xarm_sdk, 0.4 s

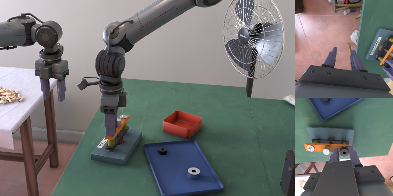R 232 -53 105, 0 0 -100, -97 -25 0, 35. L 284 168 153, 0 0 -100, 0 -100 0, 44. Base. Camera -756 -457 702, 87 26 -42, 30 -95 3
right.set_servo_cartesian([232.5, -52.7, 105.1, 179.8, 0.0, -75.8])
right.set_gripper_position(312)
left.set_servo_cartesian([284.2, 167.9, 153.1, 180.0, -0.1, 0.1])
left.set_gripper_position(399)
base.move(0.0, 0.0, 0.0)

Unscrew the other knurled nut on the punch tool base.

right.set_servo_cartesian([232.5, -53.0, 105.2, 180.0, -0.1, -127.4])
left.set_servo_cartesian([284.2, 167.9, 153.0, 180.0, -0.1, 0.2])
